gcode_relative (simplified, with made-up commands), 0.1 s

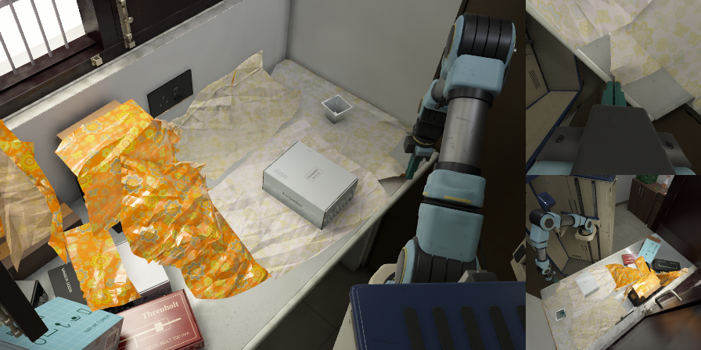R 11 -625 34, 1 0 -100, -8 -100 0, 1. Camera 494 278 1123, -5 -64 -77, -100 4 4

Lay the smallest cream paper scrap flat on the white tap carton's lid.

G91 G1 X2.9 Y6.8 Z16.7 A0.1 B-0.2 C0.0 S0.0
